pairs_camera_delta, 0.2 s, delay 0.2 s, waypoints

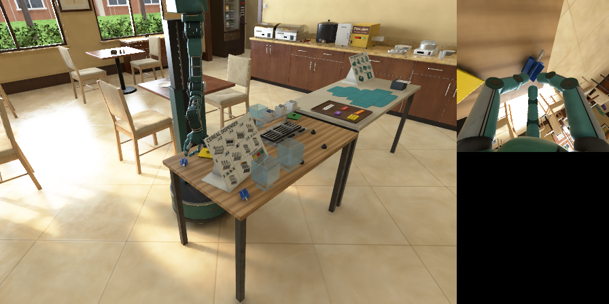R -238 9 1568, -47 81 35, -86 -32 -41, 17, tips 0 -17 152, 15 9 152, -15 8 153. Base. Camera 1613, -2 -86 -51

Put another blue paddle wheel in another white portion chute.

position x=-3 y=+4 z=+2 rotation rx=-0.2 ry=-0.4 rz=-0.2 grip=-1 thumb thumb_x=+0 thumb_y=+0 thumb_z=+0 index index_x=+0 index_y=+0 index_z=+0 middle middle_x=-1 middle_y=+0 middle_z=+0 | base forward=+0 left=+0 turn_left=+0.0
